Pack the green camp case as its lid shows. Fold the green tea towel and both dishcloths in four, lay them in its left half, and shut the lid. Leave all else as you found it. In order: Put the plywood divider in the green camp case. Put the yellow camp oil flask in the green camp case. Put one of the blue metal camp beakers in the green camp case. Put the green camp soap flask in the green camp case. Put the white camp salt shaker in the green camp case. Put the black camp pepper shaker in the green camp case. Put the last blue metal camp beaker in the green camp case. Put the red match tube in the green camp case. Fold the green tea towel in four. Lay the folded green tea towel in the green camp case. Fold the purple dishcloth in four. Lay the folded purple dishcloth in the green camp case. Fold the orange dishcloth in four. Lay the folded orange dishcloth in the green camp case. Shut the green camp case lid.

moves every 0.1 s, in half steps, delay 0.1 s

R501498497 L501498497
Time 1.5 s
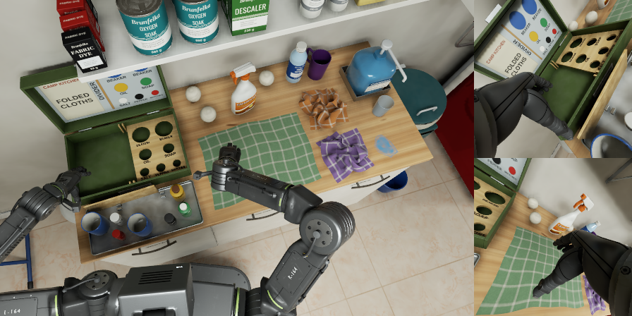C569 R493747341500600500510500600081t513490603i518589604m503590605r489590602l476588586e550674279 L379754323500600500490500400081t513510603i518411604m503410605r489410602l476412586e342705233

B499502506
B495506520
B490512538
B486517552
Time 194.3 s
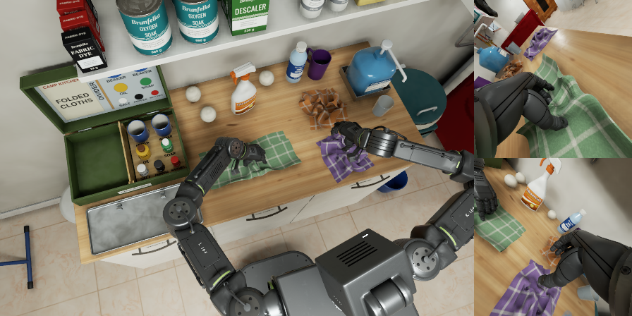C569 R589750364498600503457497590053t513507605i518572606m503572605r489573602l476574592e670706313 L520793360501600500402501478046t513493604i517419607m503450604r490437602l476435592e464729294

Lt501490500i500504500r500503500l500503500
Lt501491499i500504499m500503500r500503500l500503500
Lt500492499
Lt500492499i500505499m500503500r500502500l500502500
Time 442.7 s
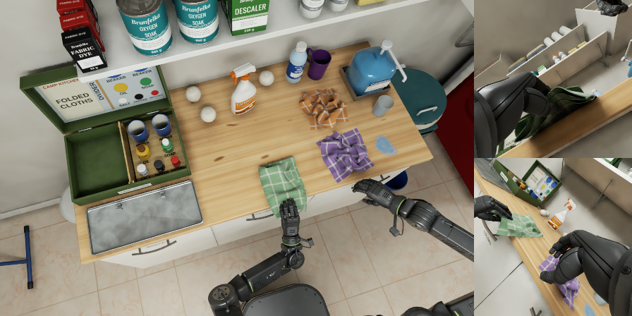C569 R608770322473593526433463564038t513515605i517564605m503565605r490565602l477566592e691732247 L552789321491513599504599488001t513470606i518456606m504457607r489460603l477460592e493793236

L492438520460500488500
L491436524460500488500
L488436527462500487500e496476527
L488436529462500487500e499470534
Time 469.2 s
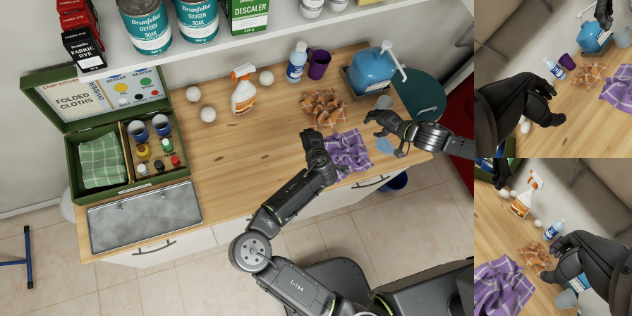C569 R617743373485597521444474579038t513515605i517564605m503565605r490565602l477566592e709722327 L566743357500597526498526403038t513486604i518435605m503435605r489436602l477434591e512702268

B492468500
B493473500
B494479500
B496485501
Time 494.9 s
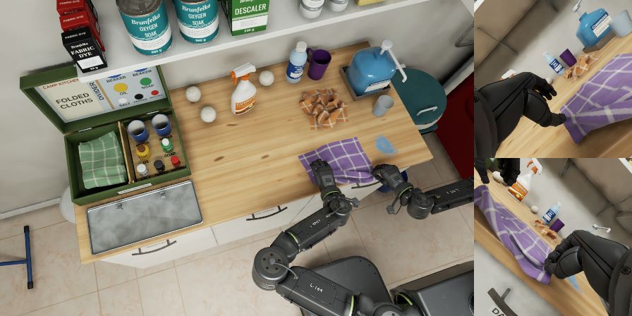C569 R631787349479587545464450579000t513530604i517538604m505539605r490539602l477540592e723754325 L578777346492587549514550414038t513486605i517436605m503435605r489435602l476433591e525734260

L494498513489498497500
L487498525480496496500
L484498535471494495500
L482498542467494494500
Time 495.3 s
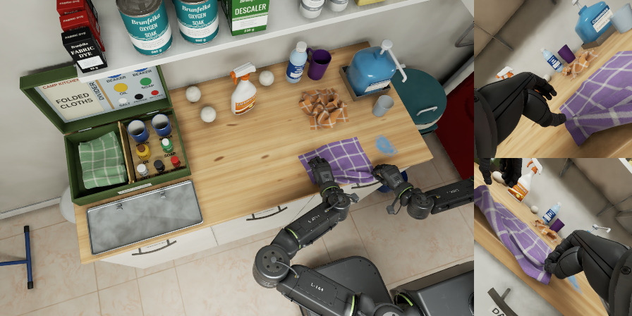C569 R631787349479587545464450579000t513530604i517538604m505539605r490539602l477540592e723754325 L576778349492590542516543411038t513486605i517436605m503435605r489435602l476433591e526733262

L480502542466494492500
L478510543466492492500e524470542
R501498497 L477518545466490492500
L477522545468488492500
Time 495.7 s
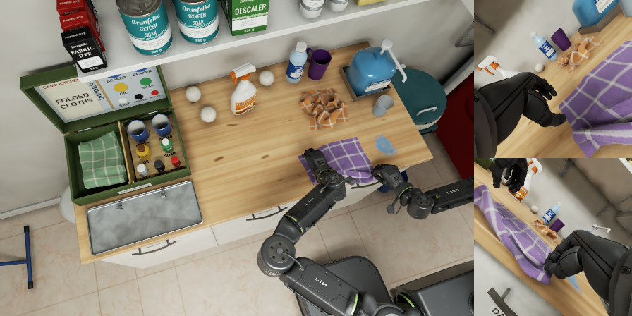C569 R631787349479587545464450579000t513530604i517538604m505539605r490539602l477540592e723754325 L573779356495598522521522405038t513486605i517436605m503435605r489435602l476433591e529728268

L480524540472488492500
L483522533477490493500
L489516523484494495500
L494510515489496497500
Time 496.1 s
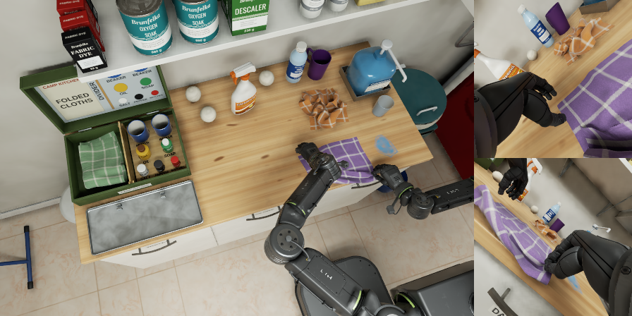C569 R631787349479587545464450579000t513530604i517538604m505539605r490539602l477540592e723754325 L569784363499600504528504404038t513486605i517436605m503435605r489435602l476433591e534726275

L497504505
hold
hold
hold
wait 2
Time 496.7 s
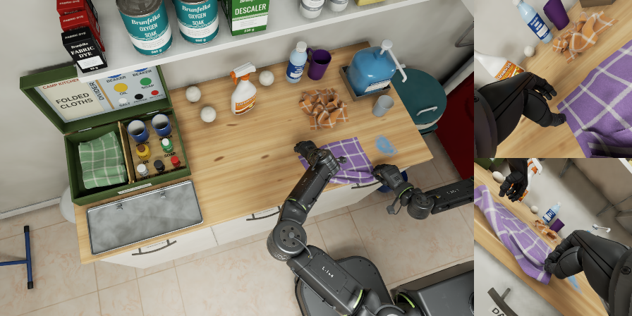C569 R631787349479587545464450579000t513530604i517538604m505539605r490539602l477540592e723754325 L569785364500600501529500404038t513486605i517436605m503435605r489435602l476433591e536726278

L497498499
hold
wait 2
Rt503523489i498487493l500501500
Rt502514494i500497498m498500498r499507501l498506501
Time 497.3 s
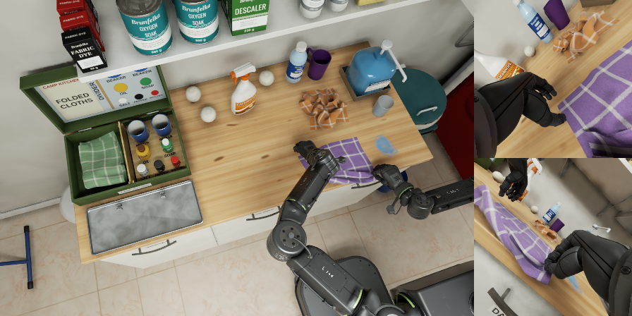C569 R631787349479587545464450579000t513530604i517538604m505539605r490539602l477540592e723754325 L568785365500600501529501404038t513486605i517436605m503435605r489435602l476433591e536727278

Rt500496500i500515502m499515501r499517501l497516502
Rt500484501i501526502m499523500r499526501l500525500
Rt500481501i499521500r500517500l502519499
Rt500486501i499514499m500514499r501508499
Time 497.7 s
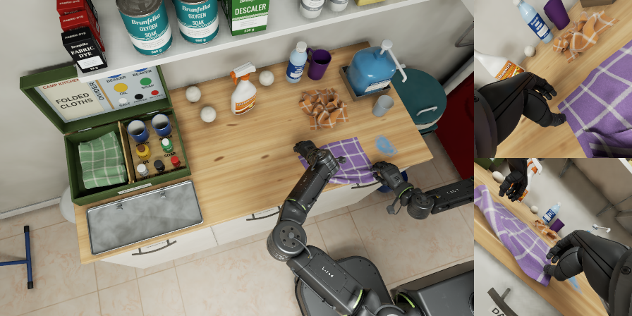C569 R631787349479587545464450579021t513523604i518556606m504556606r488559604l475559593e723754325 L568785365500600501529501404038t513486605i517436605m503435605r489435602l476433591e536727278

Rr501504499l501504499
Rt500499500i500502500m500503500
hold
hold
hold
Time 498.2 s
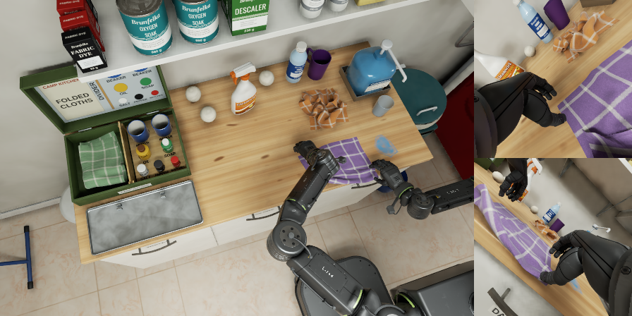C569 R631787349479587545464450579038t512514604i518565605m504565605r489565602l476566592e723754325 L568785365500600501529501404038t513486605i517436605m503435605r489435602l476433591e536727278

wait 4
R501492497e503518491
R499484498e506540479
R500474500e505568463
R496464501502498499500e494598443
R495456504e473632416
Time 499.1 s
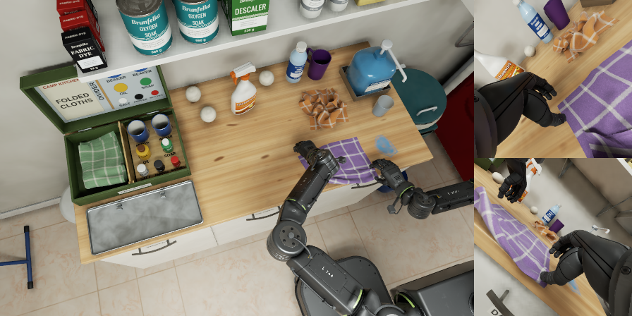C569 R630784349479587545463450579038t512514604i518565605m504565605r489565602l476566592e724760322 L568785365500600501529501404038t513486605i517436605m503435605r489435602l476433591e536727278

R501456508e449646397
R507472508e455608416
hold
R504496501503502501500
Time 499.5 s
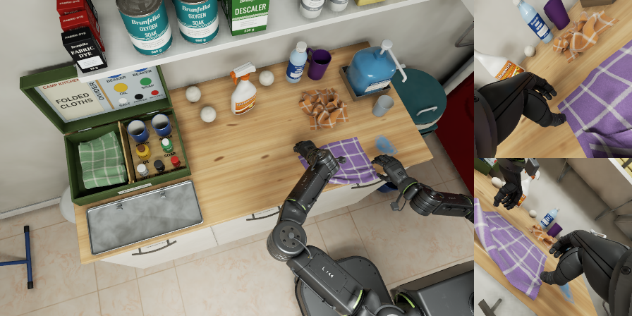C569 R630778350478587544462451578038t512514604i518565605m504565605r490565602l476566592e718781307 L568785364500600501529501404038t513486605i517436605m503435605r489435602l476433591e536727278

L502500499
hold
R499498503
R495498516499498498500 L501500497
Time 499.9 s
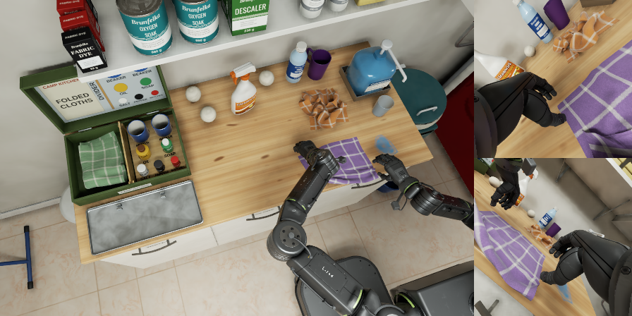C569 R630777350478586545463450578038t512514604i518565605m504565605r490565602l476566592e717784305 L568785365500600501529501404038t513486605i517436605m503435605r489435602l476433591e536727278

R491496537497496499500 L503504497
R485494557497494499500 L504508499
R482492573497492499500 L504510499
R480494580497490499500 L504510499
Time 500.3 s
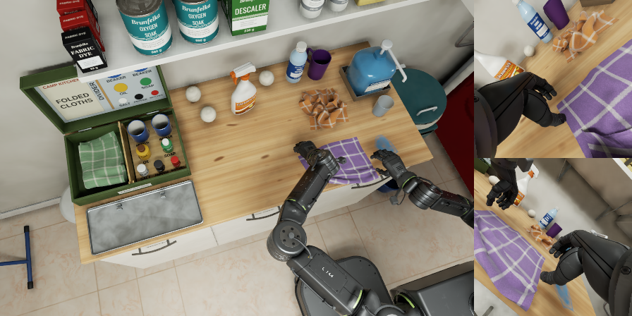C569 R629777356478587544461451578038t512514604i518565605m504565605r490565602l476566592e716782308 L569786365500600501529501404038t513486605i517436605m503435605r489435602l476433591e536727278

R480498580495490497500 L503510497
R479504572488494496500 L503510497
R481510563480500492500 L503510497
R483518552472506486500e452468541 L503508497
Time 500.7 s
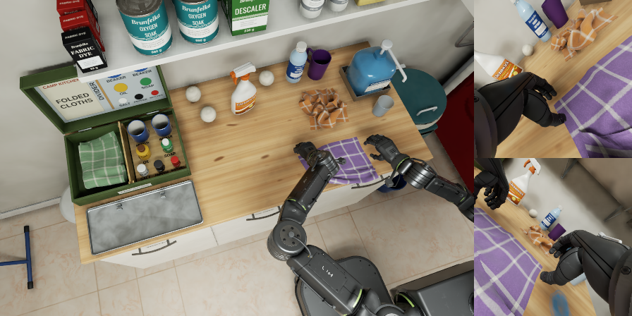C569 R625777370478589539456455578038t512514604i518565605m504565605r490565602l476566592e712778314 L569788365500600501529501404038t513486605i517436605m503435605r489435602l476433591e536728278

R485522543467510483500 L503508497
R485528537465510482500 L503508497
R485530532465510482500e445460537 L501508497
R486528528467510483500e454452538 L501508497
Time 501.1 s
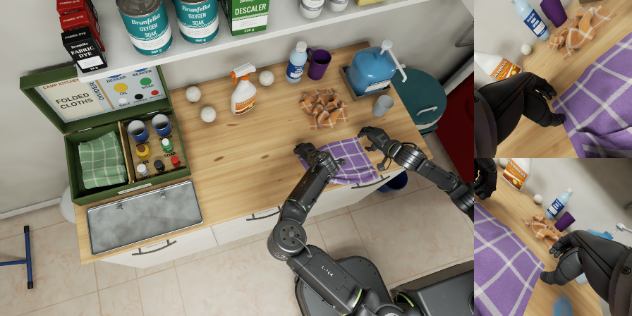C569 R622781378488597523457474586038t512514604i518565605m504565605r490565602l476566592e703772320 L569790364500600501529501404038t513486605i517436605m503435605r489435602l476433591e537729278

R489524525472510484500e461448536 L501506497
R492518521477508489500e469456527 L503504497
R494512515485506492500e475468519 L503502497
hold
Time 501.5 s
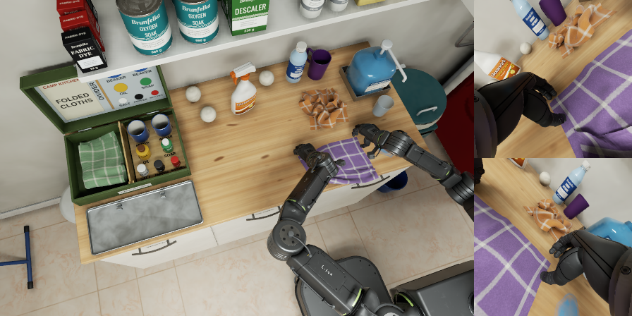C569 R620787382498600504460495592038t512514604i518565605m504565605r490565602l476566592e696764326 L569791364500600501529501404038t513486605i517436605m503435605r489435602l476433591e537730278

hold
R502498499500500500500
hold
hold
R501504497
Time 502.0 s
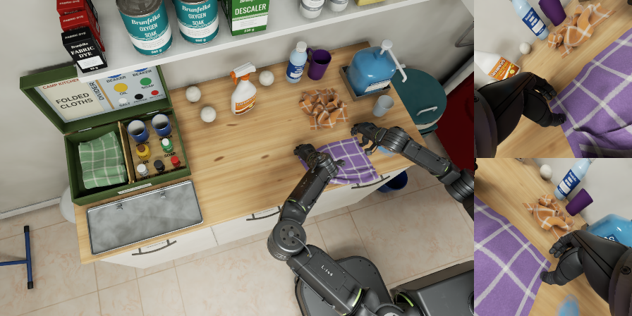C569 R620787383500600501461499592038t512514604i518565605m504565605r490565602l476566592e695762328 L569791364500600501529501404038t513486605i517436605m503435605r489435602l476433591e537730278

R501510496e503494503
R501516496e506492504
R501516496498498501500e508490504
R503514495e506492504
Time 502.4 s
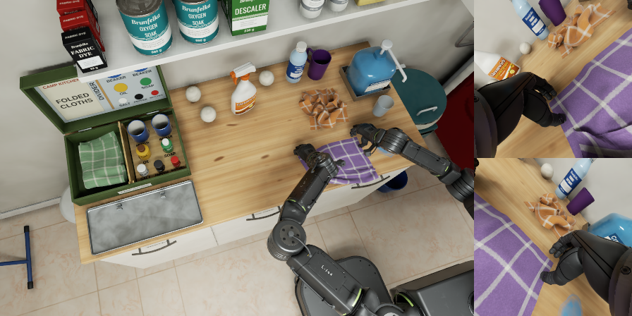C569 R620789383500600501461499592038t512514604i518565605m504565605r490565602l476566592e696761328 L569791364500600501529501404038t513486605i517436605m503435605r489435602l476433591e537730278

R503510495e506490504
hold
R501502497
hold
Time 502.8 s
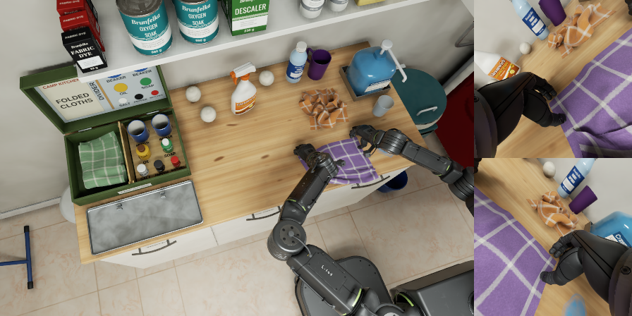C569 R620791383500600500461500592038t512514604i518565605m504565605r490565602l476566592e697760328 L569791364500600501529501404038t513486605i517436605m503435605r489435602l476433591e537730278

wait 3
R501502497 L501502497
R501504497 L501504497
R502508499 L501506497
R502508499 L502506499
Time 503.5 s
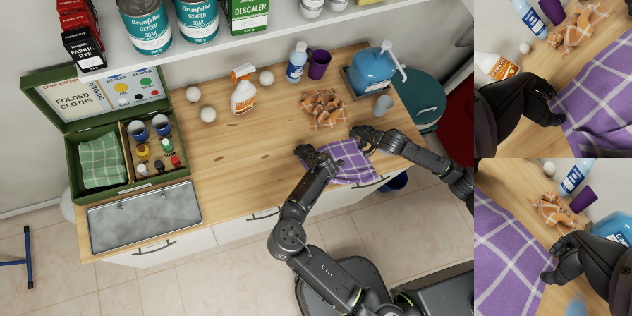C569 R620792383500600500461500592038t512514604i518565605m504565605r490565602l476566592e697760328 L569792364500600501529501404038t513486605i517436605m503435605r489435602l476433591e537730278

R502508499 L500506500
R501508497 L499506498
L499508498
hold
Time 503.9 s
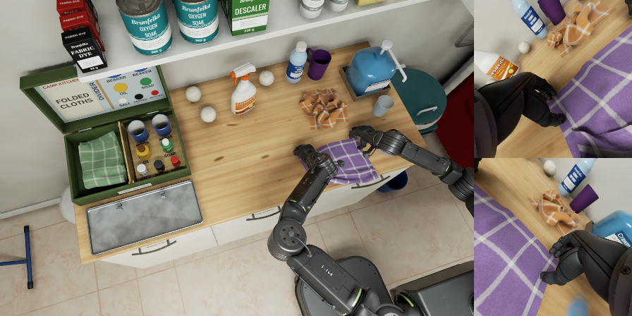C569 R620793383500600500461500592038t512514604i518565605m504565605r490565602l476566592e697761328 L569793364500600501529501404038t513486605i517436605m503435605r489435602l476433591e537731279

hold
L500508500
Rt501499501
hold
Lm501500500
Rt501498501
